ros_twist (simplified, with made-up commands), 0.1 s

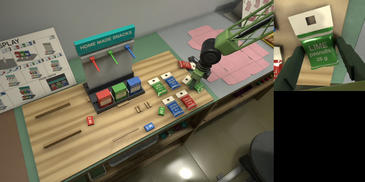R 843 -100 24, 0 0 -100, -50 -87 0, 64. Base. Camera 1066 561 806, 8 -57 -82, -98 -21 5

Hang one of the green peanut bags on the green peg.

twist: {linear: {x: 0.000, y: 0.000, z: 0.000}, angular: {x: 0.00, y: 0.00, z: 0.00}}
gripper: {position: 0.053}
cmd_vel: {linear: {x: 0.000, y: 0.000}, angular: {z: 0.00}}
